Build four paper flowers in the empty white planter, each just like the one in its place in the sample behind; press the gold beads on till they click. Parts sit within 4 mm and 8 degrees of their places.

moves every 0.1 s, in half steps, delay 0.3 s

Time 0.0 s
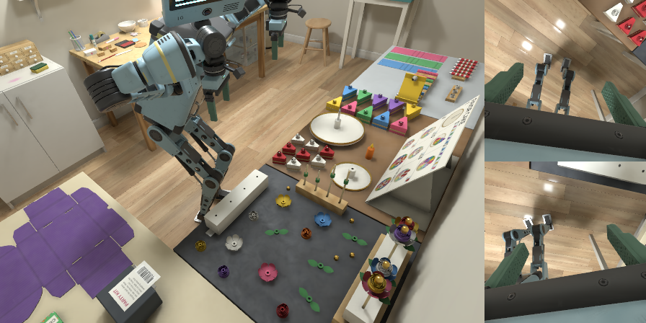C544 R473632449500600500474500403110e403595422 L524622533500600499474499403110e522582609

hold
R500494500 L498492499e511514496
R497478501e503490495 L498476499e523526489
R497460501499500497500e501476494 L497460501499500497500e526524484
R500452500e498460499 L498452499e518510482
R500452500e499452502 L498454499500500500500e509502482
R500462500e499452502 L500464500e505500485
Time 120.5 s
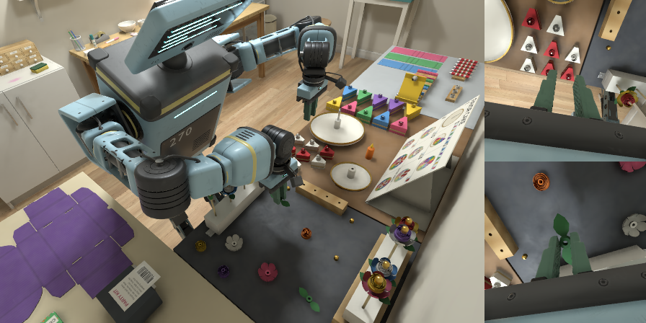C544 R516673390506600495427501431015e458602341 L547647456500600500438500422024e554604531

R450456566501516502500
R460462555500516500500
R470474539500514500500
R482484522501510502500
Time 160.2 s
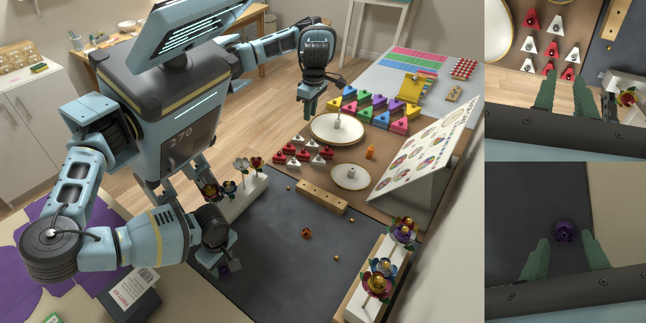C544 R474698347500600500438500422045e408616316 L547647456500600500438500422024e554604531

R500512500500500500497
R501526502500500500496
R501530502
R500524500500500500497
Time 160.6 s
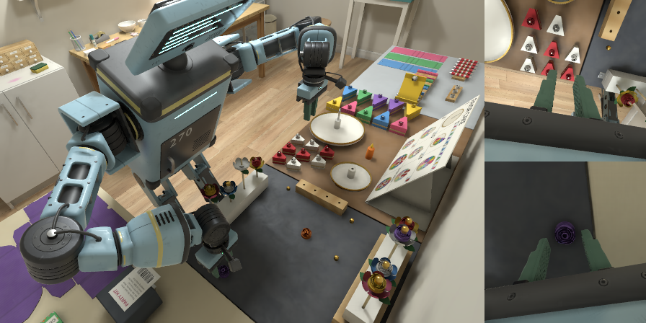C544 R474699348500600500438500422045e409617316 L547647456500600500438500422024e554604531

R498512501
R500504500500500500497
R500500500
R500500500500500500497
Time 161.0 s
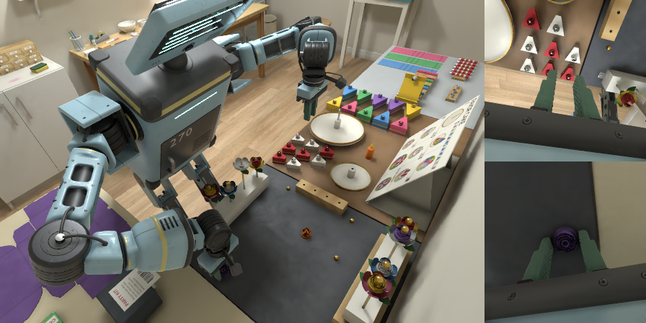C544 R474705348500600500438500422038e410620316 L547647456500600500438500422024e554604531

hold
R500500500500500500497
hold
hold
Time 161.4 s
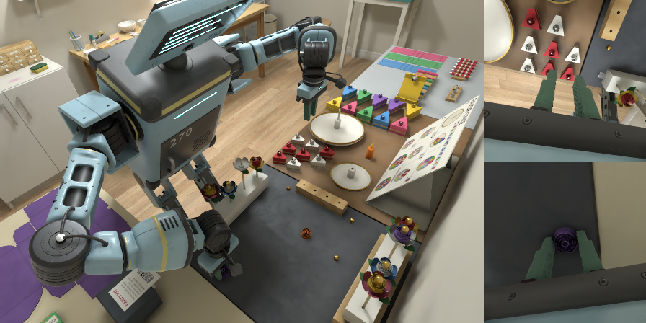C544 R474705348500600500438500422032e410620316 L547647456500600500438500422024e554604531

hold
R500482500
R501462504
R506438521e506466501
R511422540e517458502
R519420562e536460507
R523430579
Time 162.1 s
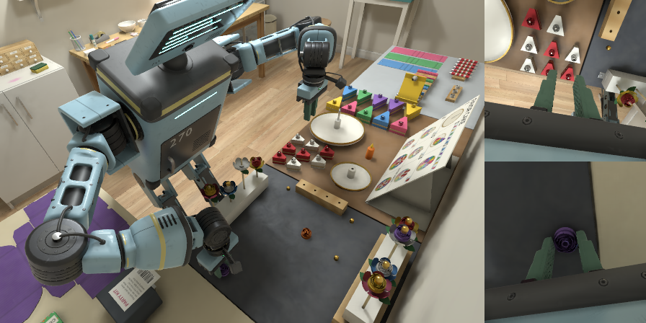C544 R474701348500600500438500422032e409618316 L547647456500600500438500422024e554604531

R526436590
R526444592
R527444594
R527446594e581464537
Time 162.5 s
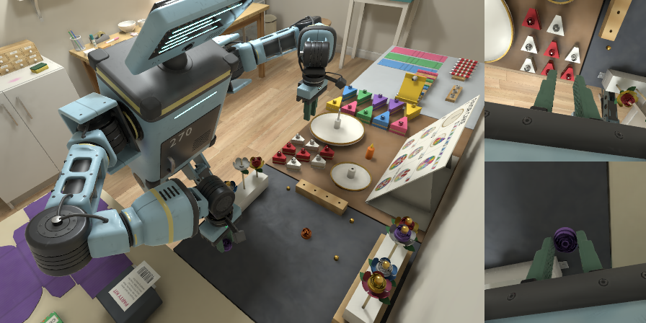C544 R478684361500600500438500422032e417609318 L547647456500600500438500422024e554604531

R527446594e578458543
R527446594e574462548
R528444593e572462555
R526448590e566464557
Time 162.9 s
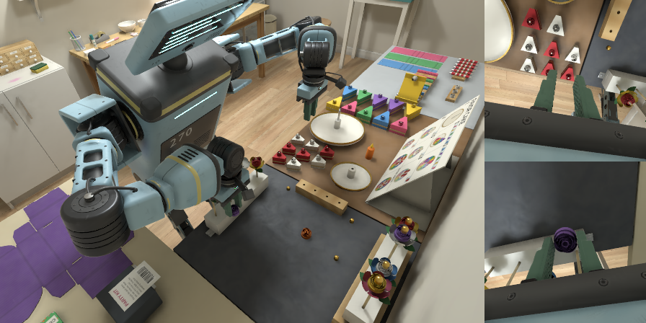C544 R484672381500600500437500422032e434602324 L547647456500600500438500422024e554605531

R524452581
R520460569
R513472548
R508482529
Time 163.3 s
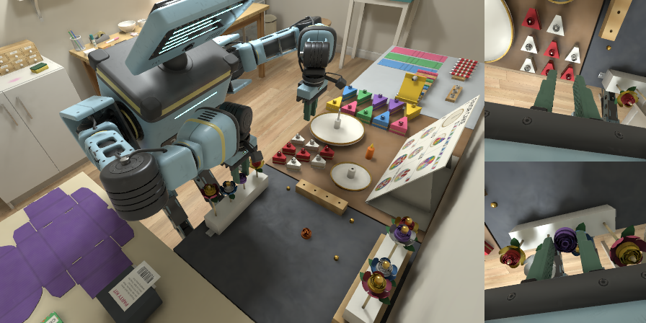C544 R489659402500600500437500422032e450594336 L547647456500600500438500422024e554605531

R504492512
R501498504
hold
R500500500
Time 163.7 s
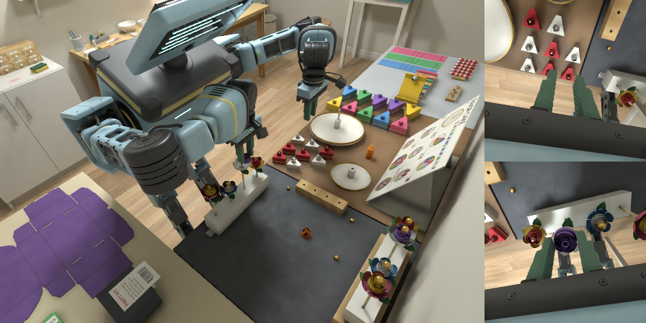C544 R493653413500600500437500422032e458590345 L547647456500600500438500422024e554604531

R498500501
R491504508
R483508514
R480510516
R483508514
